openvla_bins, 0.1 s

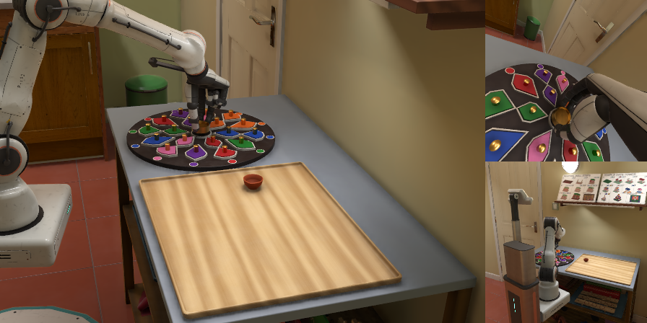R -126 -123 1935, -2 90 43, 32 -40 86, 46, tips 21 29 177, 34 96 178, 9 97 179, -14 61 79, -31 59 72. Base. Camera 789, 2 -90 -43

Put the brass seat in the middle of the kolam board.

128 128 128 128 128 128 59 128 128 128 128 128 128 128 128 128 128 128 128 128 128 128 128 128 128
